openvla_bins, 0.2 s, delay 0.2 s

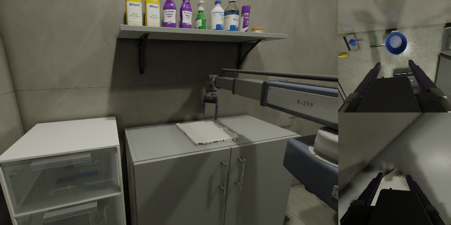R 262 31 1163, 0 96 27, 89 12 -44, 68. L -182 379 -83, 1 96 27, -31 -25 92, 80. Camera 1182, 0 -96 -27

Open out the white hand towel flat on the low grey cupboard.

129 132 129 128 128 128 218 129 133 129 128 128 128 255
